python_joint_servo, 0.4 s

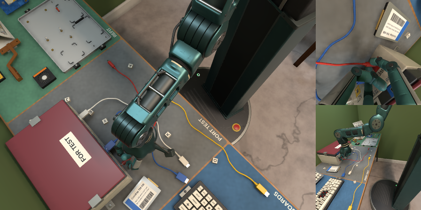R joints -22 17 67 2 -96 12, 488 154 844, 47 8 -88, 87 15 47, 20, tips 0 29 105, 11 6 152, -11 6 152. Torso joints 823. Base. Camera 444 300 1594, -15 -31 -94, -87 50 -3
arm.servo_j([-0.382, 0.301, 1.167, 0.043, -1.671, 0.210])
arm.gripper.move(0.020)
arm.move_thumb(0.000, 0.029, 0.105)
arm.move_index(0.011, 0.006, 0.152)
arm.move_middle(-0.011, 0.006, 0.152)
torso.move(0.823)
base.move(0.000, 0.000, 0.000)

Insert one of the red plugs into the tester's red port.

arm.servo_j([-0.384, 0.340, 1.107, 0.042, -1.645, 0.215])
arm.gripper.move(0.018)
arm.move_index(-0.010, -0.006, 0.139)
arm.move_middle(0.010, -0.006, 0.139)
